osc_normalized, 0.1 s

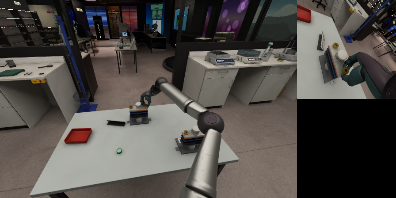R 725 -38 153, 0 0 -100, 81 59 0, 17, tips 16 32 123, 24 64 125, 6 64 125, -10 41 57, -22 41 51. Base. Camera 29 130 673, 81 -22 -54, -26 -97 0

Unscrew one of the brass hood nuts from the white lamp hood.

[0.001, 0.004, 0.000, 0.001, 0.001, -0.185, 0.62, 0.000, -0.035, 0.007, 0.003, 0.023, 0.004, 0.001, 0.023, 0.003, 0.000, 0.000, 0.000, 0.000, 0.000, 0.000, 0.000, 0.000, 0.000]
